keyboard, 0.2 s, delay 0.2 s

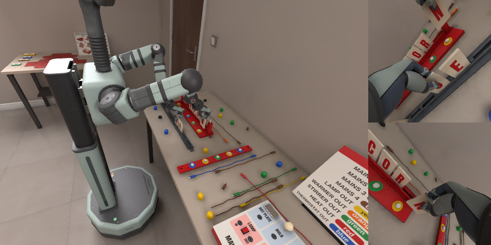R 158 582 829, 6 100 2, 91 -6 40, 1, tips 13 31 104, 21 45 106, 6 45 105, -8 37 47. L 4 653 911, 1 100 0, -91 1 -41, 3, tips 12 -29 105, 20 -44 106, 6 -45 106, -9 -34 56. Base. Camera 714, 4 60 80, 100 -7 0

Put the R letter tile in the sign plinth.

R> d6 f9 w13 x1 L> r16 w2 x3 thumb 0 -1 0 index 0 1 0
